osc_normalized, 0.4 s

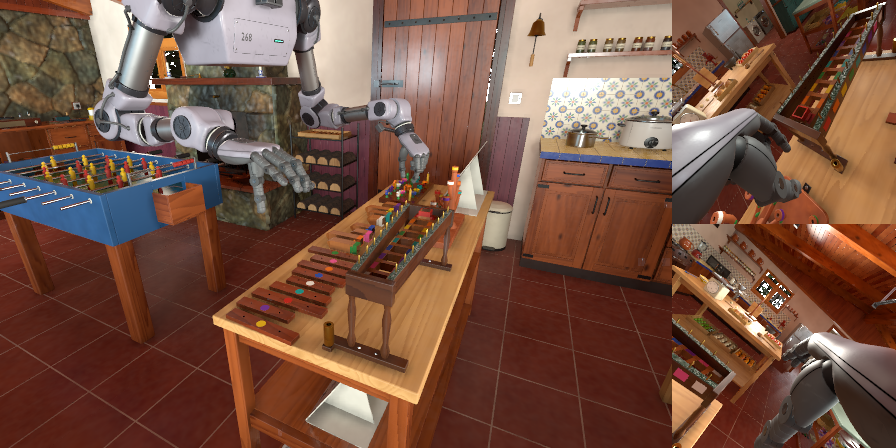R 330 -280 370, 50 -3 -87, 87 9 49, 96, tips 15 -12 123, 26 105 124, 5 106 125, -16 106 122, -40 102 103. L 374 337 271, -7 4 -100, -91 42 8, 24, tips 15 -20 125, 23 -74 126, 5 -43 74, -11 -40 66, -27 -38 59. Base. Camera 731 -783 574, -46 80 -38, 87 49 -1

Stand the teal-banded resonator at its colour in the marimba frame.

[0.000, 0.000, 0.000, 0.000, 0.000, 0.000, -1.00, 0.000, 0.000, 0.000, 0.000, 0.000, 0.000, 0.000, 0.000, 0.000, 0.000, 0.000, 0.000, 0.000, 0.000, 0.000, 0.000, 0.000, 0.000, 0.000, 0.000, 0.000, 0.50, 0.000, 0.000, 0.000, 0.000, 0.000, 0.000, 0.000, 0.000, 0.000, 0.000, 0.000, 0.000, 0.000, 0.000, 0.000, -0.025, 0.712, 0.034]
